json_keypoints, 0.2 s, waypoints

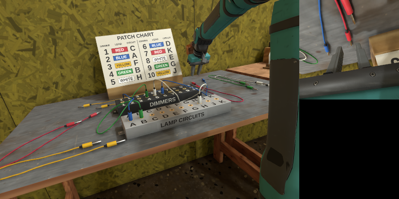R 682 -356 75, 38 -14 -91, 33 94 0, 28. Camera 4 355 312, 81 -46 -36, -53 -84 -11
{"arm": {"points": [636.2, -339.4, 184.8, 674.0, -378.4, 75.1, 690.1, -332.9, 75.1]}}

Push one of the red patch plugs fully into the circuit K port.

{"arm": {"points": [618.7, -334.3, 145.2, 681.4, -380.9, 51.0, 697.1, -335.3, 51.2]}}
